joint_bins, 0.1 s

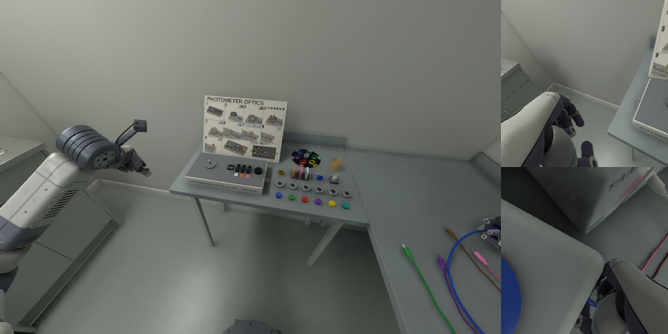R joints 14 56 32 55 35 -90 132, 408 -796 40, 72 -9 -69, -69 -12 -71, 0, tips 17 37 105, 18 60 108, 7 45 63, -10 43 56, -22 42 51. L joints 35 57 -19 123 40 -99 79, 532 343 196, 20 -22 -96, -75 -67 0, 13, tips 17 -27 106, 17 -67 108, 7 -44 74, -10 -40 66, -21 -39 59. Torso joints 714. Base. Head 0 43. Camera 133 1 581, 73 0 -68, 0 -100 0

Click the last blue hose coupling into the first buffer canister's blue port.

128 128 128 128 128 128 128 0 128 128 128 128 128 128 128 128 128 128 128 128 128 128 128 128 128 128 128 128 128 128 34 128 128 128 128 128 128 128 128 128 128 128 128 128 128 128 128 128 128 128 128 128
